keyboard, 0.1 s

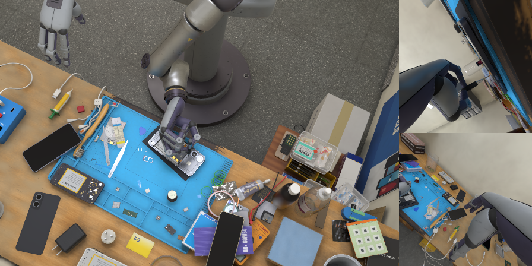R -258 879 592, 0 100 0, -28 0 -96, 106, tips 16 -12 136, 28 115 137, 5 116 138, -18 116 134. L 50 1065 373, 66 2 -75, 75 6 66, 0, tips 17 -40 113, 24 -61 114, 6 -32 78, -11 -28 71. Camera 1154, 6 93 37, 100 -7 0

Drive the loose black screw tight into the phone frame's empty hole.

L> a1 e2
